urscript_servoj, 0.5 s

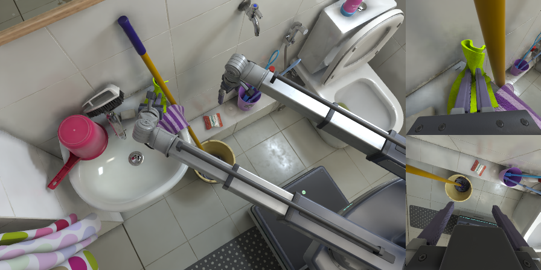R joints -28 163 206 0 -90 18, 731 188 816, 0 0 -100, 17 -98 0, 80. L joints 32 166 172 49 -72 105, 832 452 905, 64 -44 -62, -57 -82 0, 7. Torso joints 565. Camera 357 555 1930, 24 -16 -96, -50 -86 2
servoj([-0.4828, 0.163, 0.206, 0.0019, -1.5683, 0.3086]) # right
rq_move(0) # right
servoj([0.5520, 0.166, 0.172, 0.8526, -1.2515, 1.8353]) # left
rq_move(231) # left
set_torso([0.565])

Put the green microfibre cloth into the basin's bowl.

servoj([0.5525, 0.162, 0.169, 0.7677, -1.0549, 2.0482]) # left
rq_move(240) # left
